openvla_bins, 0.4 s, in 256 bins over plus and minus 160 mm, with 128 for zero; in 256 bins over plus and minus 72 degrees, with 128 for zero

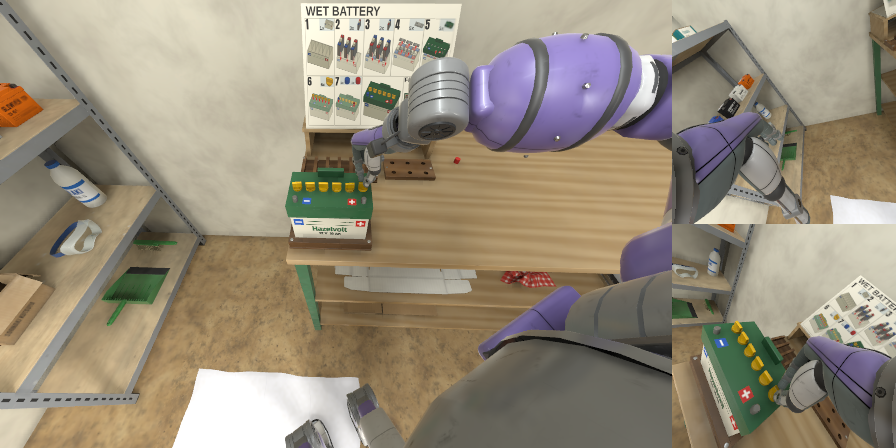R 60 -95 484, 1 60 80, -48 -70 53, 0, tips 16 38 124, 16 57 125, 6 45 62, -10 43 56. L -479 175 208, 0 59 80, 46 71 -53, 96, tips 15 12 123, 21 -106 124, 4 -106 125, -13 -107 122. Base. Head -27 53. Camera 1366, 0 -60 -80

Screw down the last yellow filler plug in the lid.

128 127 127 128 89 76 10 128 125 128 128 131 128 128 127 132 128 127 134 128 128 128 128 128 128 255 128 128 128 128 128 128 128 128 128 128 128 128 128 128 128 128 128
